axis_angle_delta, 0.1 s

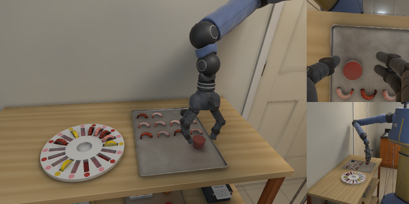R 438 -244 88, -10 15 -98, 81 58 1, 72, tips 0 -48 177, 15 46 178, -15 46 178. Base. Camera 343 381 567, 37 -79 -49, -89 -45 3

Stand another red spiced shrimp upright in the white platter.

position: -1.1 4.8 -1.0; rotation: 0.80 0.60 0.00 14.8; gripper: 7.2; thumb: 0.0 0.0 0.0; index: 0.0 0.1 0.0
base: 0.0 0.0 0.0
